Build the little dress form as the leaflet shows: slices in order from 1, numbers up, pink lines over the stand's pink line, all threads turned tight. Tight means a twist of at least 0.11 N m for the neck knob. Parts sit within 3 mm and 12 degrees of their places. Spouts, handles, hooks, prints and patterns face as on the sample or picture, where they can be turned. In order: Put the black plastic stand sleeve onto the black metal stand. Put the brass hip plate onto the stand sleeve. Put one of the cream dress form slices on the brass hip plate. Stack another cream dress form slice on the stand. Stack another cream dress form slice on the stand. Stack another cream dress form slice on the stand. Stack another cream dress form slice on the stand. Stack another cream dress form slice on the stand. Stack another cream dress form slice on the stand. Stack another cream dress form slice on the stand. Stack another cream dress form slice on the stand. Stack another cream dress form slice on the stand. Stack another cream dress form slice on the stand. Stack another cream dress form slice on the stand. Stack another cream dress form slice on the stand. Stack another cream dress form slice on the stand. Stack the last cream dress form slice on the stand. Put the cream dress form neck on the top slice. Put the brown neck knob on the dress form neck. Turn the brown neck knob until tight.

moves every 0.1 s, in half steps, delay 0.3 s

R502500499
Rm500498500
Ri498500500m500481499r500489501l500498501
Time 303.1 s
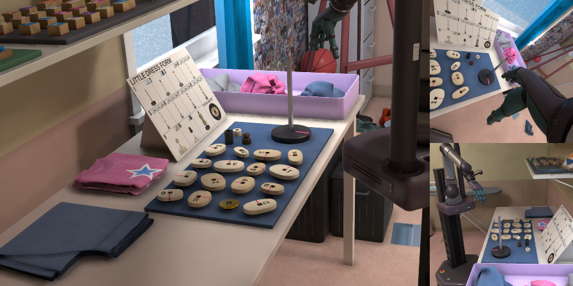C522 R565615677500600500463500593096t515488623i521606624m504606625r487607622l472604602e605530575

Ri496500500m500456485r500458494l502476507
Ri495500500m502446462r502437467l506446496
Rm502461457r503451448l507440468
R502498499i498500500m502484471l505464455
Rl501490466
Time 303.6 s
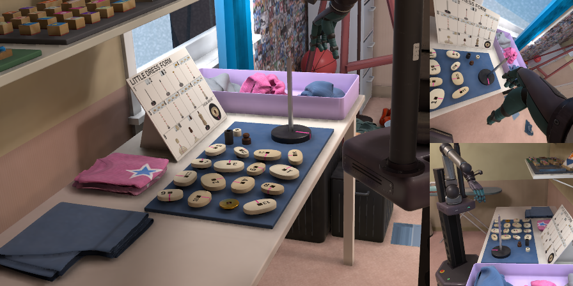C522 R565615677500600500463500593080t515488623i517606624m504559608r488560612l474574609e605530575

Rm500499494l500501485
Rm500500495r500501495
Rl500501497 B505502500
B516507500
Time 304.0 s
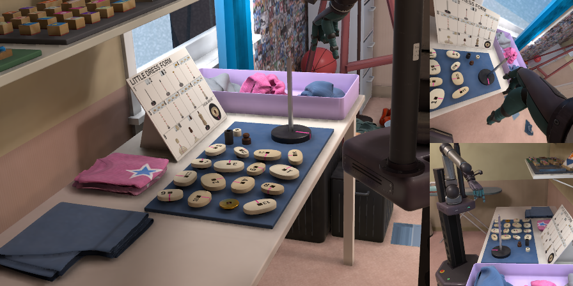C522 R565615677500600500463500593072t515488623i515605624m506543578r490539570l478538562e605530575

B531513500
B543518500
B550521500
B549521500
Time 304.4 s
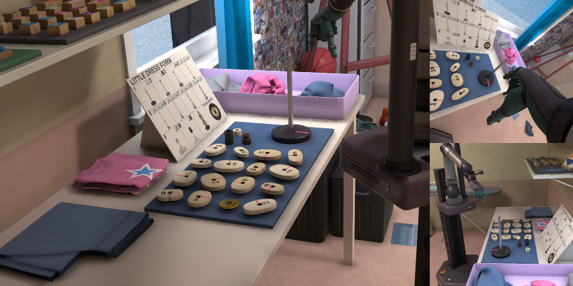C522 R561615681500600500463500593072t515488623i515606624m506544574r490540566l478539560e600530580

B542518500
B530513500
B514506500
hold
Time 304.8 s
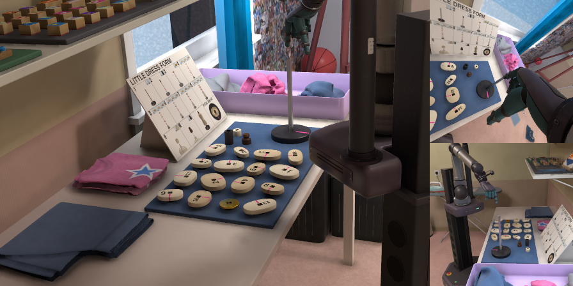C522 R544616697501600500463501593072t515488623i515606624m506544574r490540566l478539560e585530595

hold
R502496499 B501500500
R497490504e501488506
R497476504e500472504
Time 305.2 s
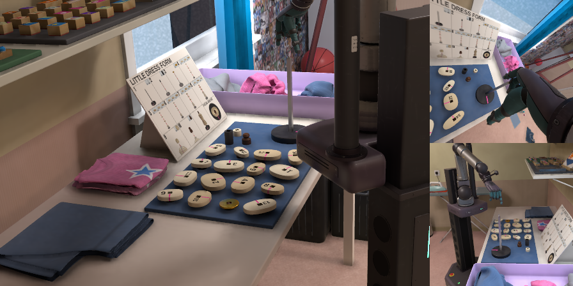C522 R543615699500600500463500593072t515488623i515606624m506544574r490540566l478539560e582530597

R502456499e500456500
R504438498e499448498
R504432498e500446496
R502434499e500444496
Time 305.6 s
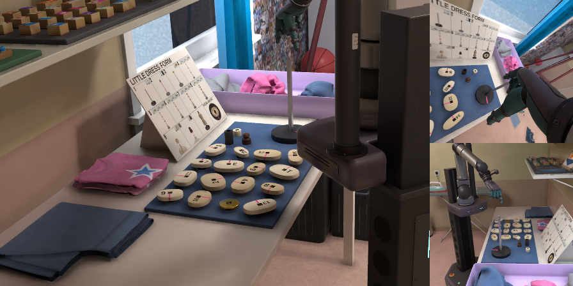C522 R542612700500600500463500593072t515488623i515606624m506544574r490540566l478539560e582527598

R502440499e500444500
R502442499e500444500
R502444499e501444502
R502442499e500444500
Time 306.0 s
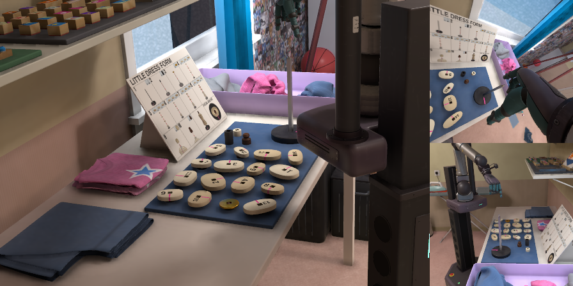C522 R542602700500600500463500593072t515488623i515606624m506544574r490540566l478539560e582518598

R502444499e500444500
R502446499e498444501
R502454499e500444504
R502470499e501456506
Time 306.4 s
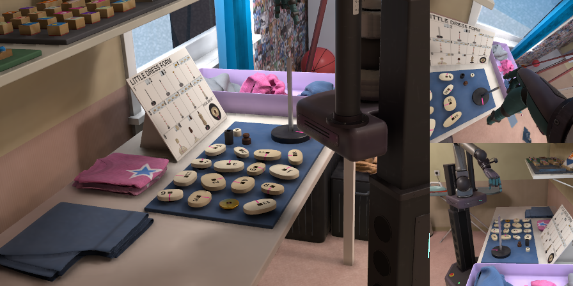C522 R542592700500600500463500593072t515488623i515606624m506544574r490540566l478539560e582509598

hold
R502494499
hold
hold
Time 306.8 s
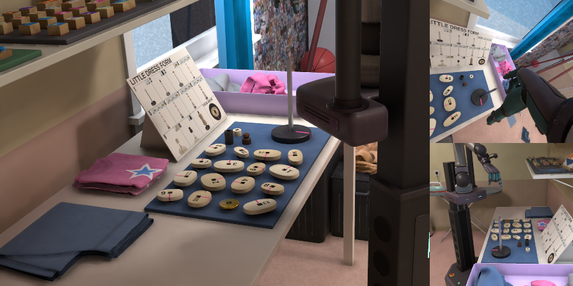C522 R542587700500600500463500593072t515488623i515606624m506544574r490540566l478539560e582502599

R491522504t500506502i500494502
R476550511t500512502i500489502
R460586519t500511501i500488501
R450608526t500511500i500489500
R440622528500506504500t500509499i500490499
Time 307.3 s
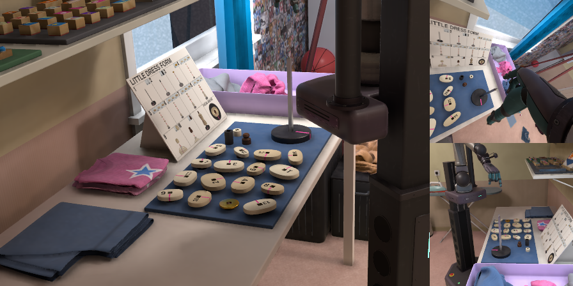C522 R541588701500600500463500593067t515491624i515602625m506544574r490540566l478539560e582501601

R438626529499512507500t500510500i500489500
R438626529497522512500i499500500
R441622525497528517500t500511500i500489500m500500499r500500499l501500499
R444620526498534519500t500503500i500495500m501500500r499500500l501500500
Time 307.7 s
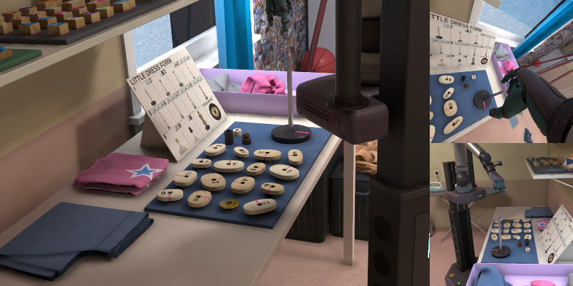C522 R533605705500600499465501593044t515506624i515586625m506544574r490540566l478539560e579503619

R448616525498536519500t500502500m500500501r500500501
R448616525499536521500t500510498i501490498m500500499r500500499l500500499
R447618527500538520500t500501500i500501500m499500500r501500500l500500501
R445622528501538522500r500501500
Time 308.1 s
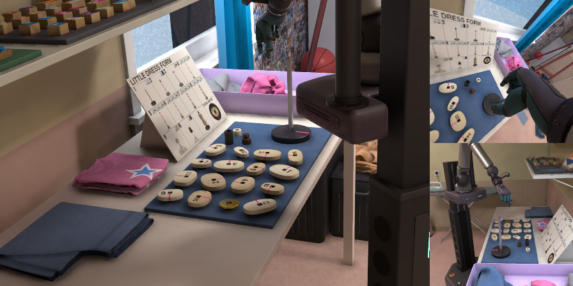C522 R523625709491600497479501598031t515514625i515577626m507544574r490540566l479539559e559510632

R443626529503540521500m500500501r500500501l500500501
R443628529503540521500e343640505
R443628529506540522500e357652497
R442628527506540522500e373658489
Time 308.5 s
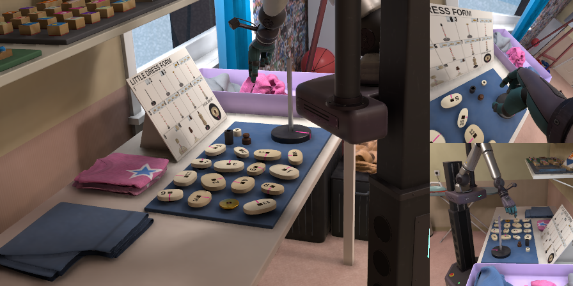C522 R513645713480598499499501600030t515516625i515578626m506544574r490540566l479539560e532525636

R443630525506540522500
R448618522507536519500
R456600519506530517500
R470570512505522511500
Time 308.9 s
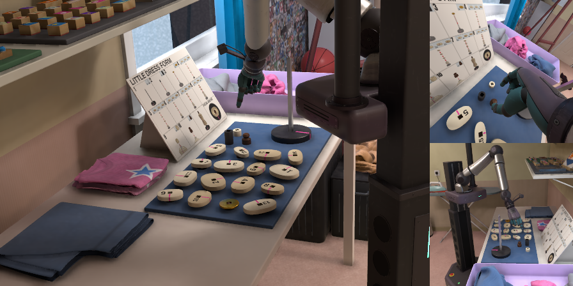C522 R503665718469595506521500598031t515515625i515579626m506544575r490540567l479539560e511549635

hold
R496516502
hold
hold
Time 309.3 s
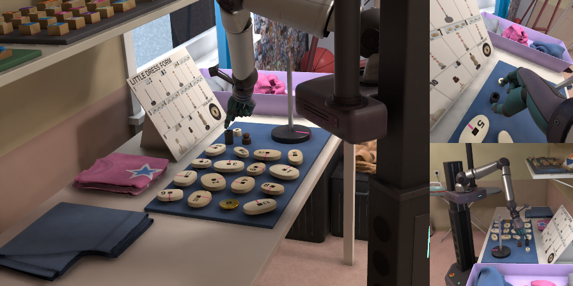C522 R496681721463592514537500593031t515515625i515579626m506544575r490540567l479539560e502567632

R502498499
hold
hold
R504496498
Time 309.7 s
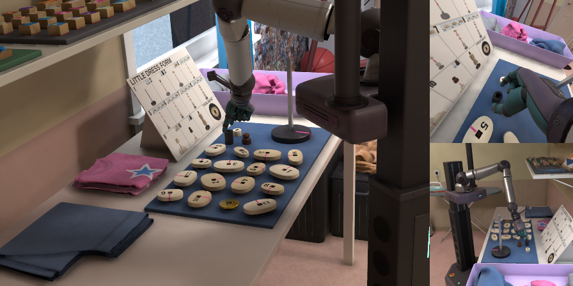C522 R495682722463592515538500592031t515515625i515579626m506544575r490540567l479539560e502568631

hold
R504496498
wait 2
R503518501t500507500i500495500
R503536501
R504544503t500506500i500495500
R503538501t500505500i500494500
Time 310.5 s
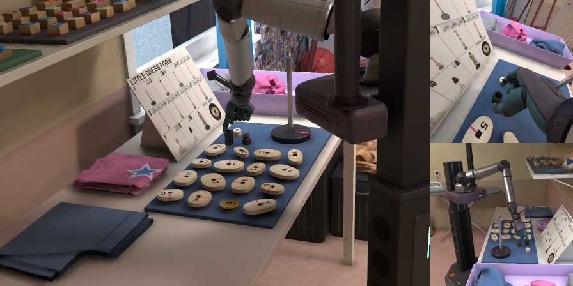C522 R495682722463592515538500592031t515515625i515578626m506544575r490540567l479539560e502568631

Rt500505500i500494500
Rt500505500i500494500
R502502499t500505500i500494500
Rt500505500i500494500
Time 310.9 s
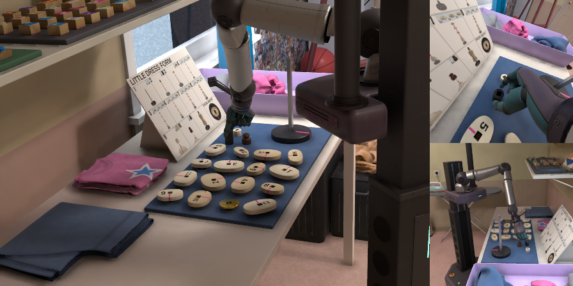C522 R495688722463592515538500592019t515524625i515571626m506544574r490540567l479539560e501574632

Rt500503499i500497499r500500499
Rt500507498i501493498m500500497r500500497l500500498
Rl501500497
Rt500508498i500492498m500500497r500500497
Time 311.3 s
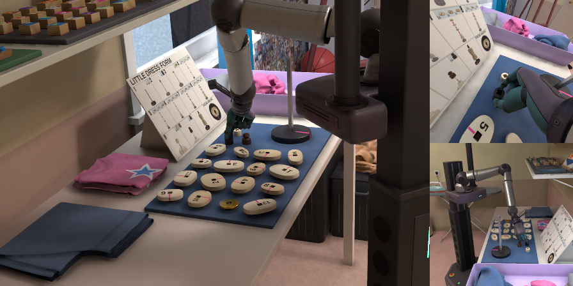C522 R495689722463592515538500592013t515527625i515567626m506544574r490540566l479539560e501575632

Rm500500497r500500497l501500497
hold
R504484498i501492498m500500497r500500497l500500498
R504456498
R513420499501502502500m500500497r500501498l500501498
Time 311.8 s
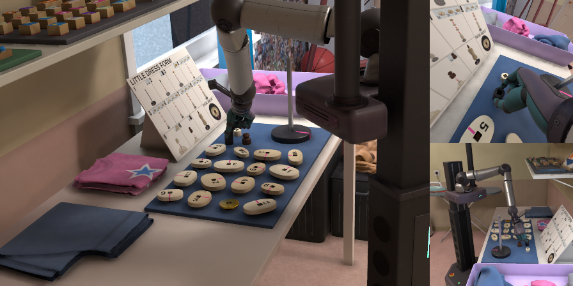C522 R495689722463592515538500592012t515528624i515566626m506544570r490540562l479539556e501575632

R530388497501504502500
R548370495500506500500
R565366493m500500499r499501499l500501499
R581368493500504500500
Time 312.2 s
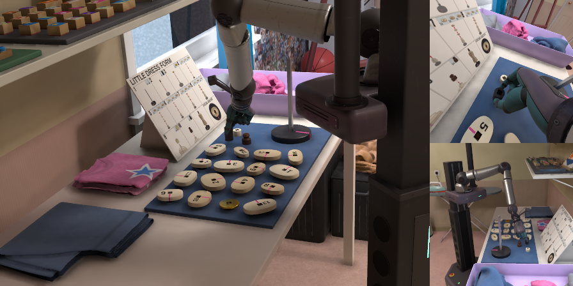C522 R496682722462591516539500592012t515528624i515566625m506544567r491540559l479540554e503565632

R590374493500504500500
R596376492500506500500
R595378491
R598378492500506500500
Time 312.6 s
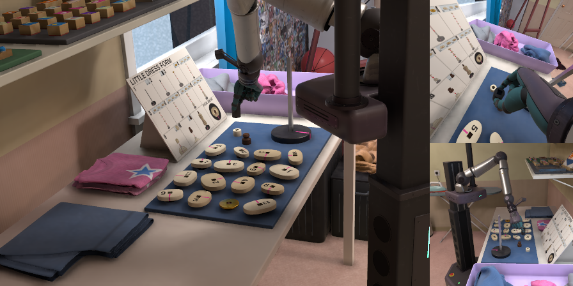C522 R506661722463591517541500591012t515528624i515566625m506544566r490541558l478541553e513544631

R598378492
R598380492500506500500
R599380493
R598386501498504501500
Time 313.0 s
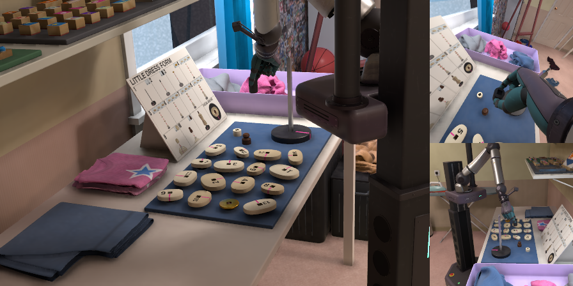C522 R521641721464591518544500590012t515528624i515566625m506544566r490541558l478541553e528525629

R597396514498504501500
R585424531500504500500
R566464542500504500500
R540494539
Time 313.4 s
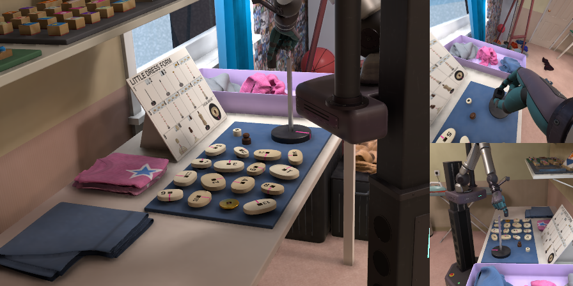C522 R536623721464591519546500589012t515528624i515566625m506544566r490541558l478541553e548511625

R521506526
hold
hold
hold
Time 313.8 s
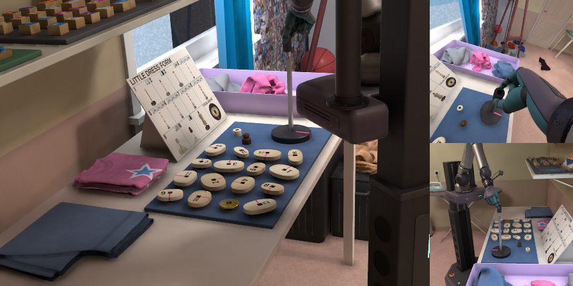C522 R546617727464591519548500588012t515528624i515566625m506544566r490541558l478541553e557509629

hold
hold
hold
hold
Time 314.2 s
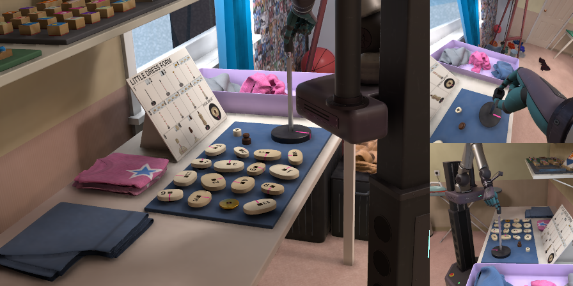C522 R546617728464591519548500588012t515528624i515566625m506544566r490541558l478541553e557509629

hold
R504512498
R504526498
R504538498500498500500
R504546498
R504566498
R502590499e438550556
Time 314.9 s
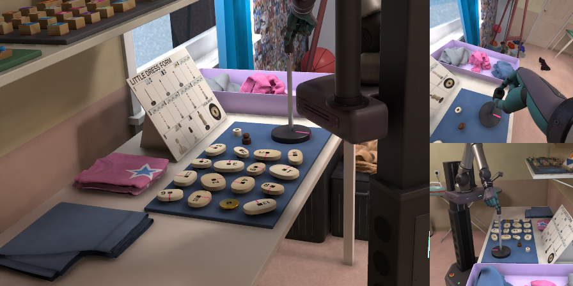C522 R547619728464591519548500588012t515528624i515566625m506544566r490541558l478541553e555510631

R502616499e420572571
R501632497e411590579
R501640497e415604582
R503644496e421616581
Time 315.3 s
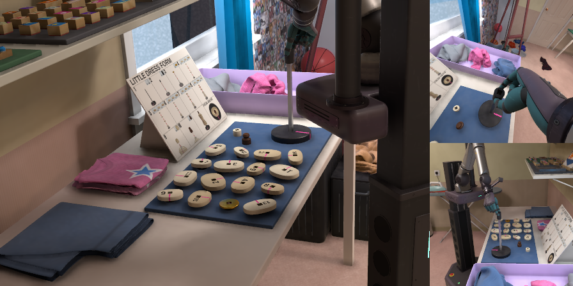C522 R547631728464591519547500588012t515527625i515566625m506544566r490541558l478541553e547517639

R504646498
R503646496
R502644499
R503636496
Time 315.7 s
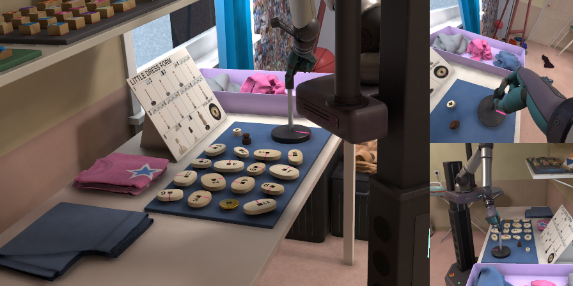C522 R547653728464591519547500588012t515527624i515566625m506544566r490541558l478541553e534534652

R504612498
R503582496e471586523
R502546499e480552509
Re487528501
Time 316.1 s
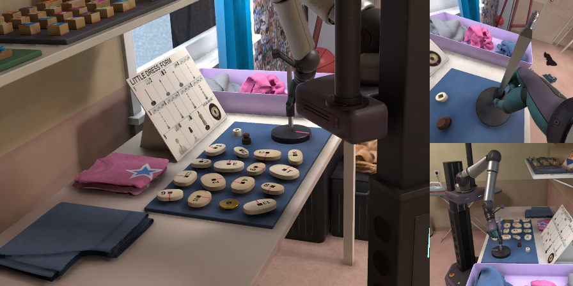C522 R547676728464591519547500588012t515527624i515566625m506544566r490541558l478541553e527555662

R502506499
hold
hold
hold
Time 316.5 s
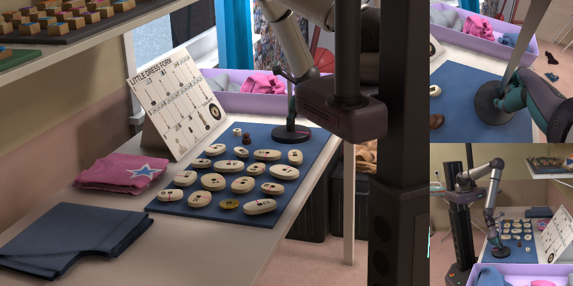C522 R547684728464591519547500588012t515527624i515566625m506544566r490541558l478541553e524561663

R502498499t500504499i501496499
R505494497t499500500i500499500
R518486487t500498500i500502500
R533478471t500496500i500504500
R530474442t501490500i500510500m500500502r500500502l500500501
R515474414t500481500i500519500m500498504l500500503
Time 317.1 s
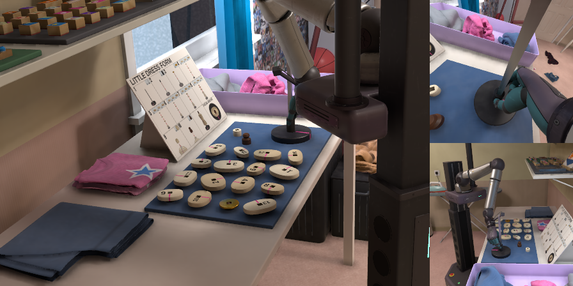C522 R547684728464591519547500588014t514526625i515567626m506544566r490541558l478541553e525561663

R484482390500504500500t500484500m500500506l501498505
R460492377500506500500m500500506r500500502l501498504
R442502372500510500500r500500502e413506395
R435508371500514500500r500500502l500500502
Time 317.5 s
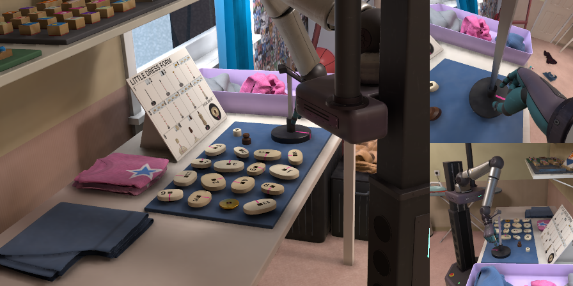C522 R551680719464591519547500588035t515512625i515582626m506543569r490541560l478541555e523556659

R431510373500518500500r500500502
R430510374500518500500m500500501r500500502
R430510374500518500500r500500502
R430510376500518500500r500500502e442516306
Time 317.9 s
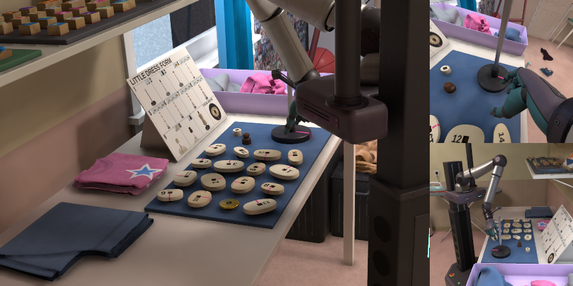C522 R542680699465591521552500585044t515506625i515587625m506543574r490541563l479539559e510557641

R431510378500520500500
R433510381500520500500r500499501
R443508398500516500500
R456508421500512500500e515548301
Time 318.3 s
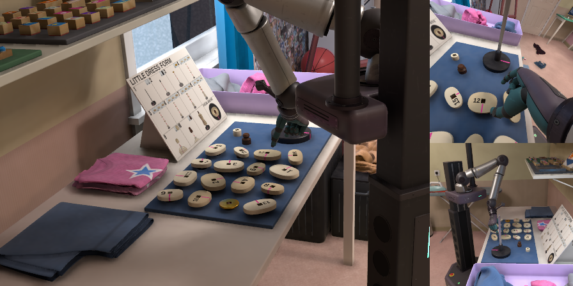C522 R531682679468591525561500580044t515506625i515587625m506543574r490541565l478539559e500559611

R463506440499508503500e521530362
R467506449497506504500e516490448
R471506452499506503500e509460514
R465506439499510503500e506436559
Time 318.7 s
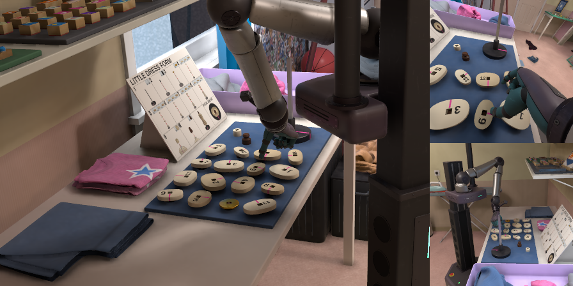C522 R523683663471592528567499574044t515506625i515587625m506543574r490540566l478539559e501566579

R452506417500514500500e508432569
R439506394500518500500e510440559
R433508381499520498500e508460540
R430508376499520498500
